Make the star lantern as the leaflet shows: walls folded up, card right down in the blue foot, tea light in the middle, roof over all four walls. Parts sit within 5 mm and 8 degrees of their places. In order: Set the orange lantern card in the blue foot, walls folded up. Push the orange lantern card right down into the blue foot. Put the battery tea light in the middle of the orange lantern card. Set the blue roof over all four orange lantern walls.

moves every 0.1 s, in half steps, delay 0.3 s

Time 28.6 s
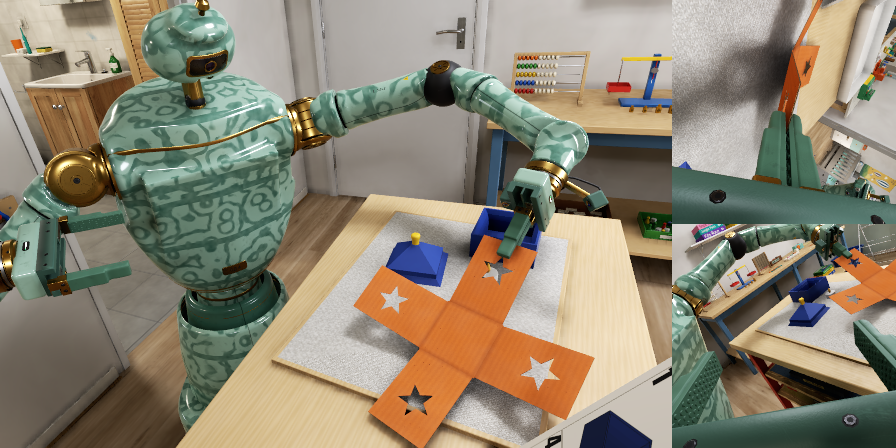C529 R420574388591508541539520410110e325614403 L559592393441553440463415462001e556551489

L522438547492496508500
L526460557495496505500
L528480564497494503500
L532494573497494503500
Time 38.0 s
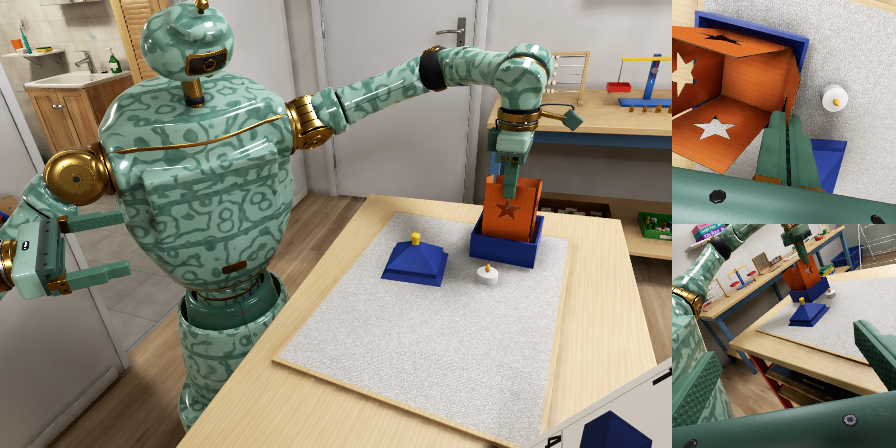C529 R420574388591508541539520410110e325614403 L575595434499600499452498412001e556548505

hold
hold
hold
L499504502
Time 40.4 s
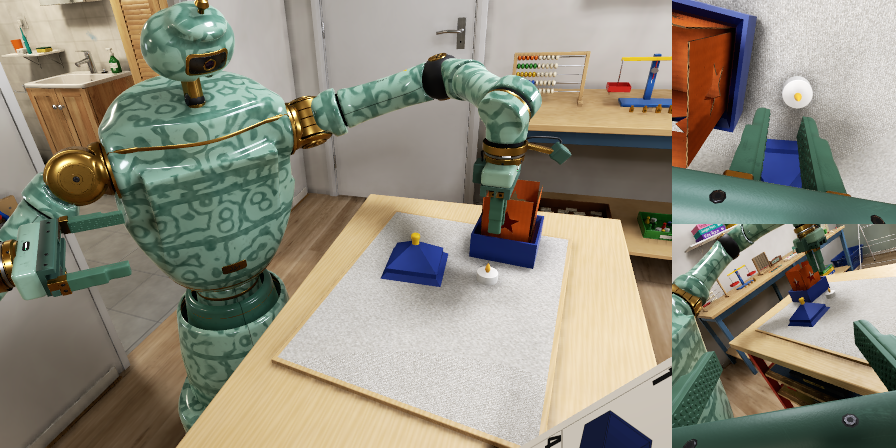C529 R420575387591508541539520410110e325613403 L565607420499600499452499412025e557551493

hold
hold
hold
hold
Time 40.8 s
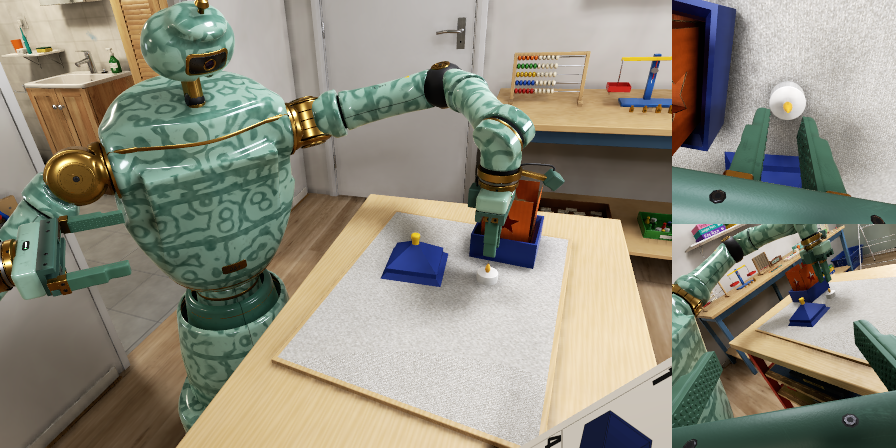C529 R420574388591508541539520410110e325613403 L564612419499600499452498412025e557553492

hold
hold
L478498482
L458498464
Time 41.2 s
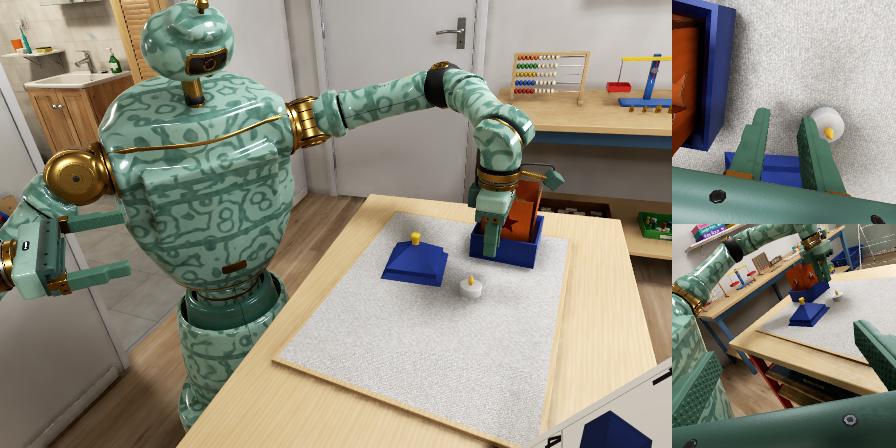C529 R420574388591508541539520410110e325613403 L564612419499600498452498412025e557553492

L446500454
L451500460
L469498475
L488498491
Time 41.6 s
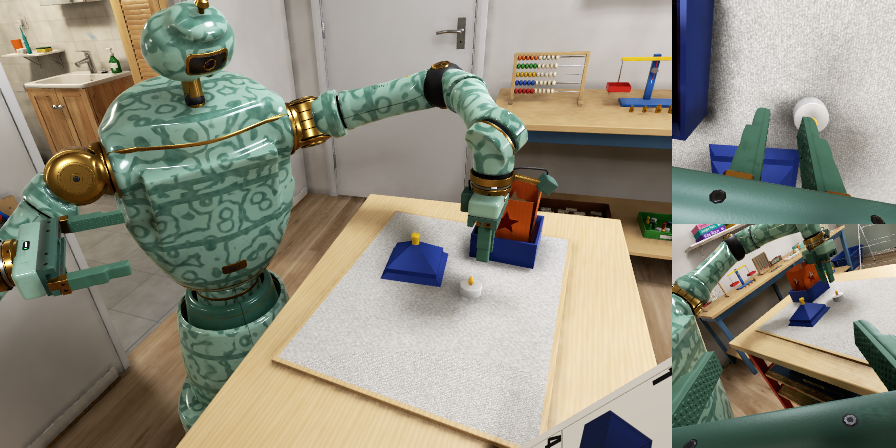C529 R420574388591508541539520410110e325613403 L558612414499600499452498412025e556552489

hold
hold
L498520501500500500497e504516501
L498540501500500500496e506526502
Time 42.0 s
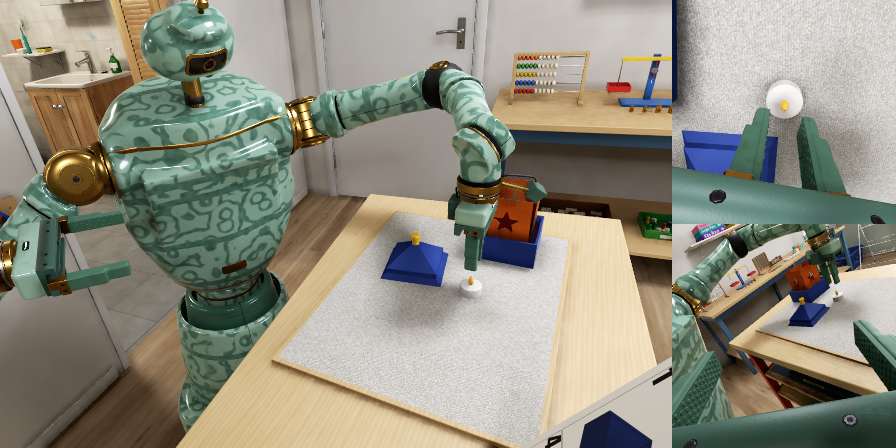C529 R420574388591508541539520410110e325613403 L553612410499600499452499412025e555551483

L499546502500500500497e504522499
L499532502e501508496
L498516501
hold
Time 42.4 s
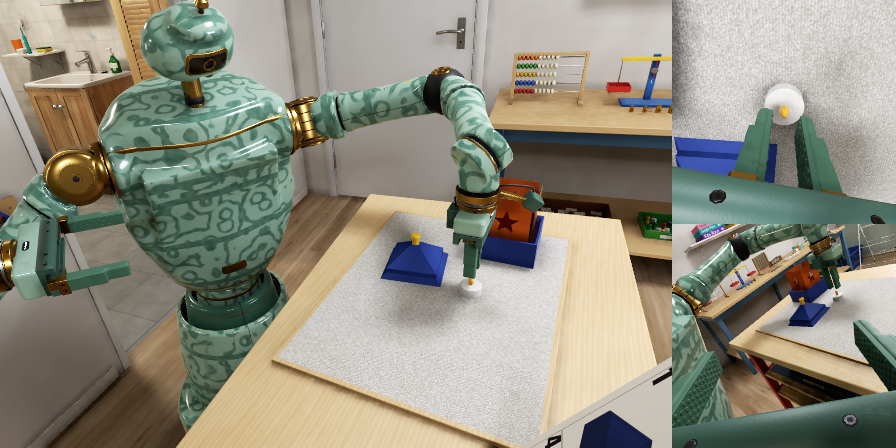C529 R420574388591508541539520410110e325613403 L552617410499600499452498412018e556554483

hold
L499500502500500500497
L500500500500500500496
L500498500500500500497
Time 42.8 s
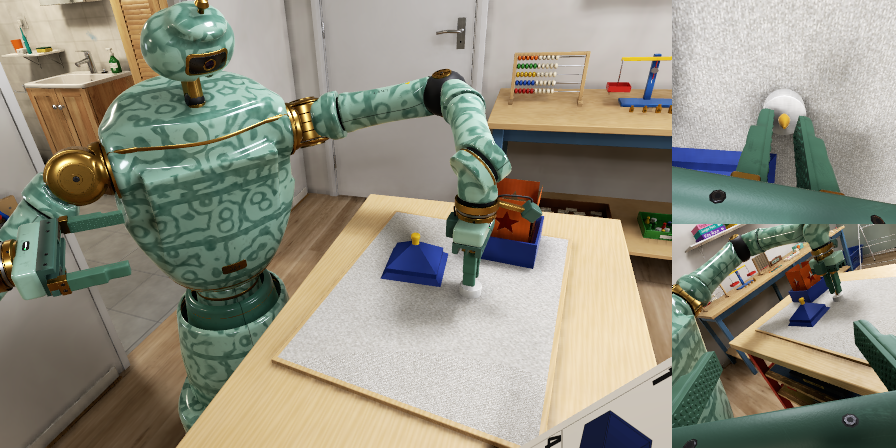C529 R420574388591508541539520410110e325613403 L552621410499600499452498412018e556555483

hold
L499498502500500500497
hold
L499500502500500500497
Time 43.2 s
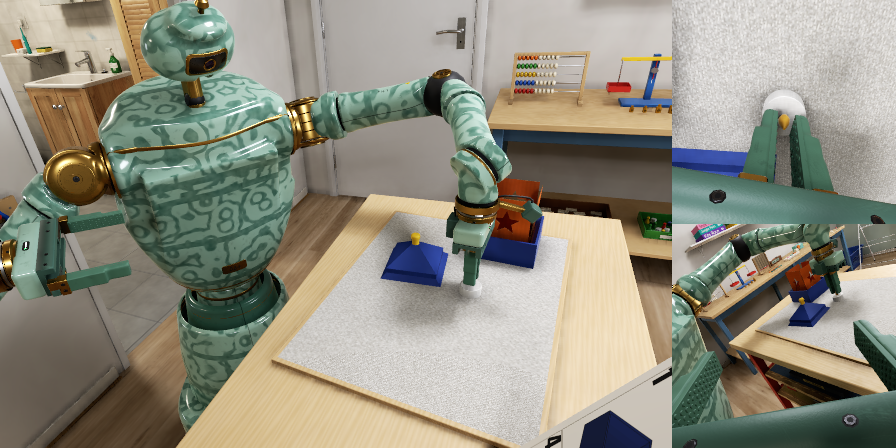C529 R420574388591508541539520410110e325613403 L552621410499600499452498412012e556555482

hold
hold
hold
L501470502
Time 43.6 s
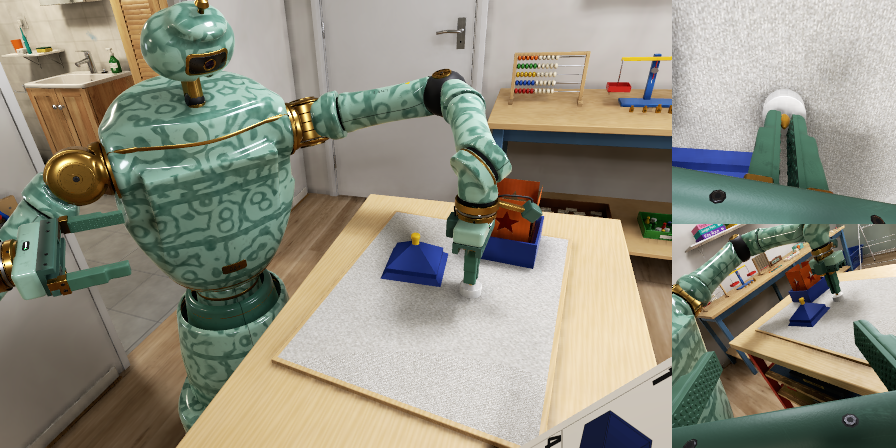C529 R420574388591508541539520410110e325613403 L552621410499600499452498412007e556555483

L504442507500498500500
L515424521498490499500
L526424536500484500500
L537420547500480500500e502476548
L540416552500478500500e500476548
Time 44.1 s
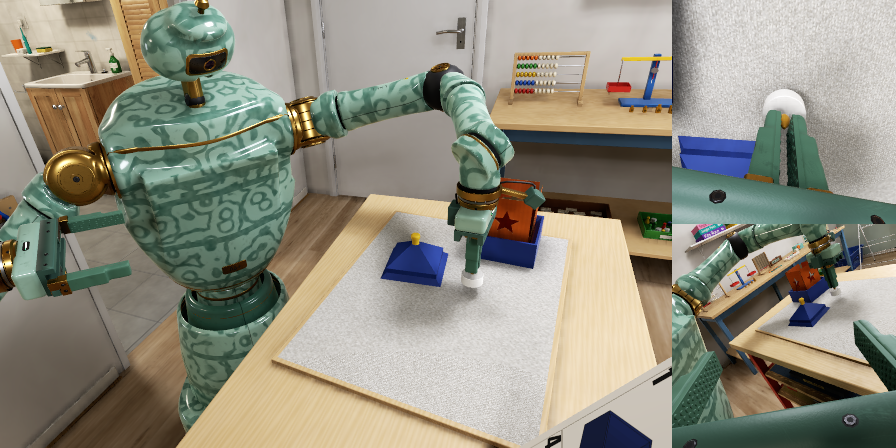C529 R420574388591507541539520410110e325613403 L554611412499600498455498411007e555551485

L541412557502476501500e496472546
L542412559502476501500e494474544
L545416562502474501500
L547426564502472501500
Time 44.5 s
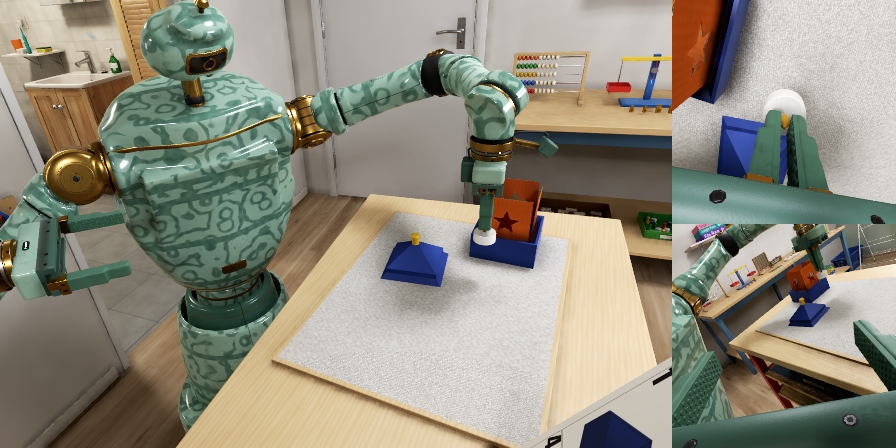C529 R420575388591507541539520410110e325613403 L562594422499600498469498405007e555545495

L545450562502474501500
L543476557502476501500
L545510558502476501500
L543530557502476499500
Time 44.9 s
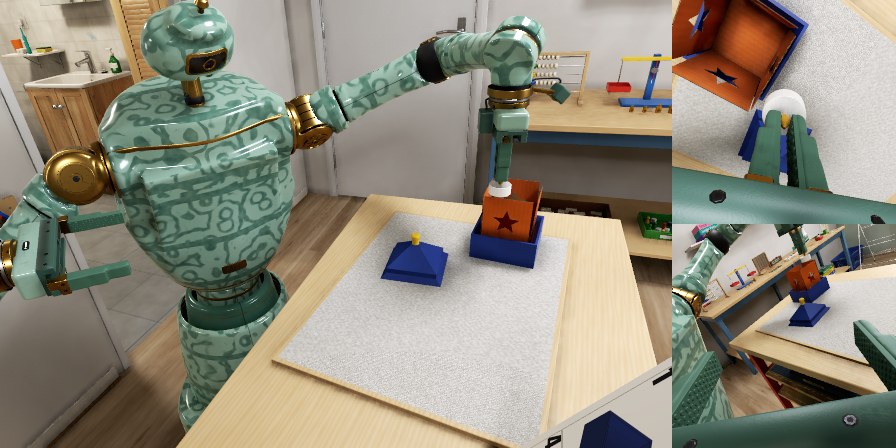C529 R420574388591507541539520410110e325613403 L571579434499600498487498401007e554541504

L528528541502484499500
hold
hold
hold
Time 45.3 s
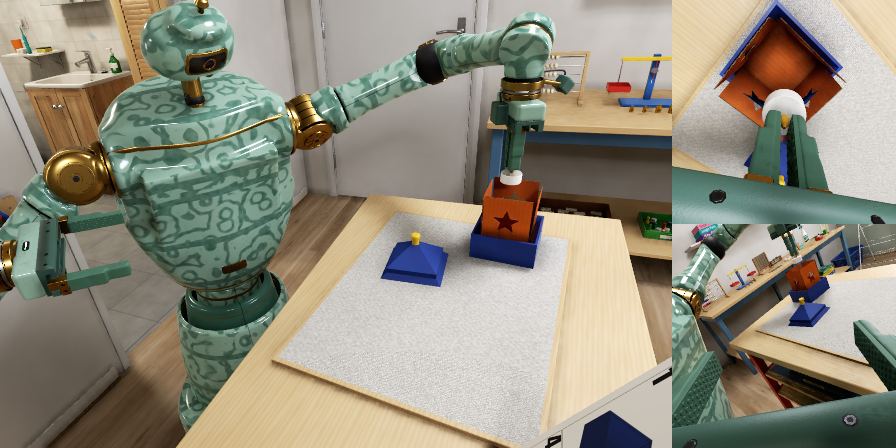C529 R420574388591508541539520410110e325613403 L580583445499600498502498400007e555545512

L502544501
L502590499e511546511
L504612499e514556510
L504602499
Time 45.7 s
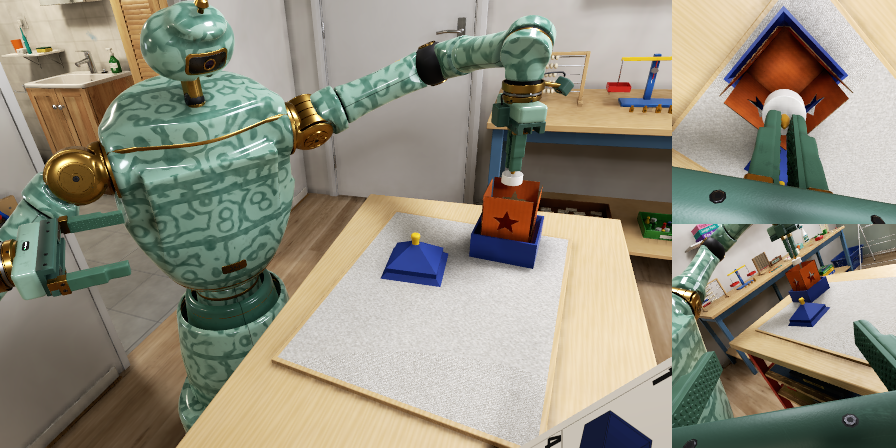C529 R420574388591508541539520410110e325613403 L580586445500600499502499400007e555546512

L500564500
L498524501
hold
hold
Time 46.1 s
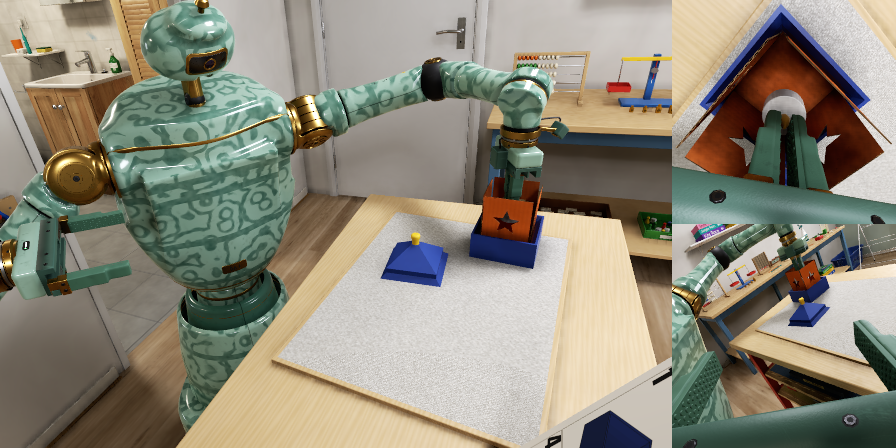C529 R420574388591508541539520410110e325613403 L581606444499600499503500400007e557555513

hold
L500500500
L500512500
L502536501501500498500
L502546501
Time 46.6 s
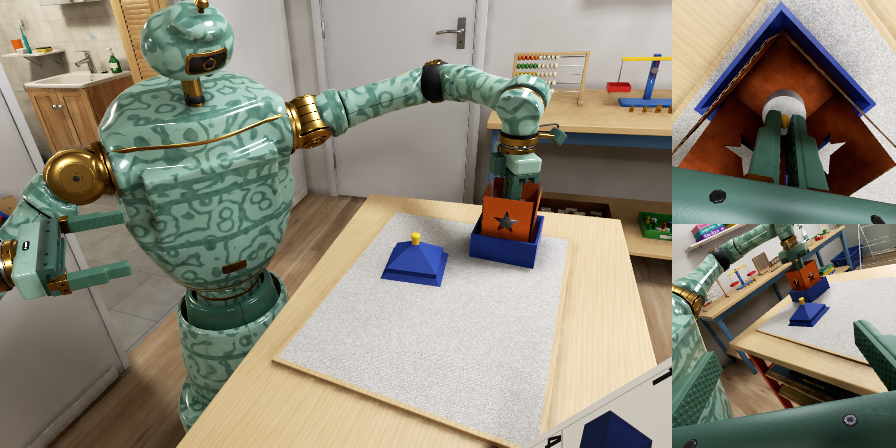C529 R420574388591508541539520410110e325613403 L581607444499600499503499400007e557555514

L499538502
L498520501
hold
hold
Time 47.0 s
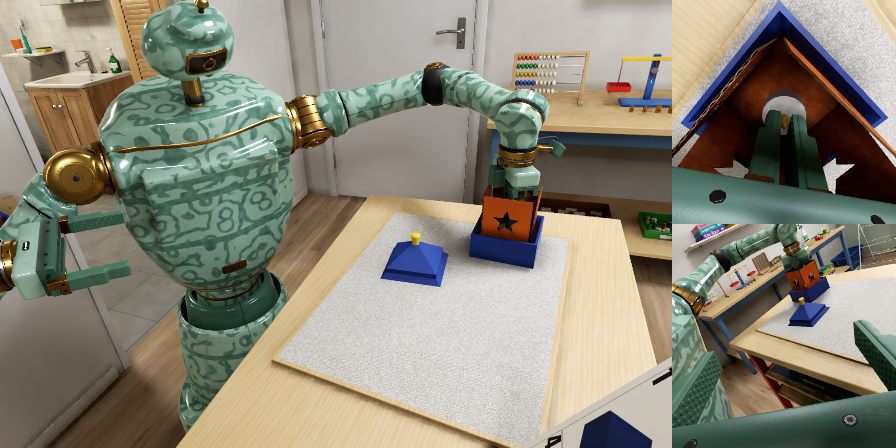C529 R420575388591508541539520410110e325613403 L581614444500600499503499400007e558557514

hold
L500500500500500500513
hold
hold
hold
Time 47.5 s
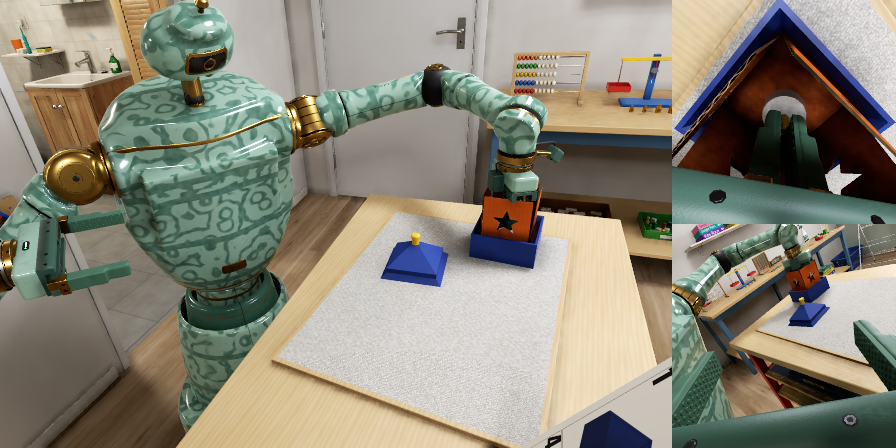C529 R420574388591508541539520410110e325613403 L581615444500600499503499400007e558558514

L499482502
L499452502
L500426500498500499504
L500418500
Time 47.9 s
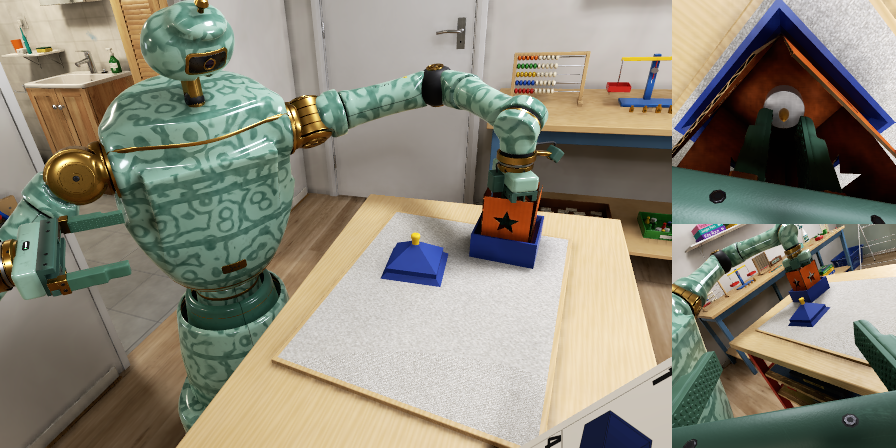C529 R420575388591508541539520410110e325613403 L581614444500600499503499400020e558557514

L500418500
L500420500e495470486
L500438500e497480487
L500468500
